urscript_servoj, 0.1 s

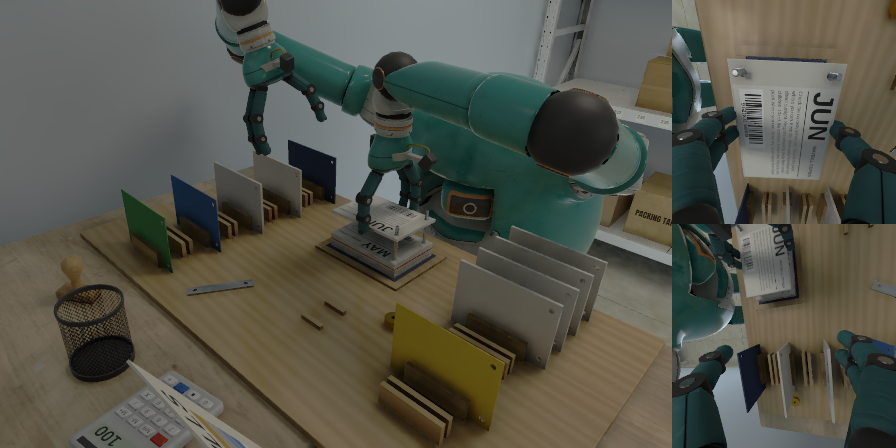R joints 127 84 -63 106 136 -105 69, 388 -198 214, -22 26 -94, 97 -6 -24, 116, tips 0 -67 146, 12 66 147, -12 66 147. L joints 136 43 -73 118 -66 88 106, 328 -20 95, -1 0 -100, 100 0 -1, 99, tips 0 59 146, 12 -58 147, -12 -58 147. Torso joints 375. Base. Camera 963 488 512, -62 -62 -48, -71 70 2
servoj([2.2237, 1.4627, -1.0928, 1.8420, 2.3803, -1.8254, 1.2053]) # right
rq_move(21) # right
set_thumb([0.000, -0.067, 0.146]) # right
set_index([0.012, 0.066, 0.147]) # right
set_middle([-0.012, 0.066, 0.147]) # right
servoj([2.3688, 0.7432, -1.2766, 2.0581, -1.1505, 1.5353, 1.8434]) # left
rq_move(54) # left
set_thumb([0.000, 0.059, 0.146]) # left
set_index([0.012, -0.058, 0.147]) # left
set_middle([-0.012, -0.058, 0.147]) # left
set_torso([0.375])
set_base([0.000, 0.000, 0.0000])

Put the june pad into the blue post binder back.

set_index([0.012, 0.066, 0.146]) # right
set_middle([-0.012, 0.066, 0.146]) # right
servoj([2.3368, 0.7343, -1.3027, 2.0854, -1.1986, 1.5051, 1.8622]) # left
rq_move(85) # left
set_thumb([0.000, 0.038, 0.146]) # left
set_index([0.012, -0.041, 0.148]) # left
set_middle([-0.012, -0.040, 0.148]) # left
set_base([0.000, 0.000, -0.0001])
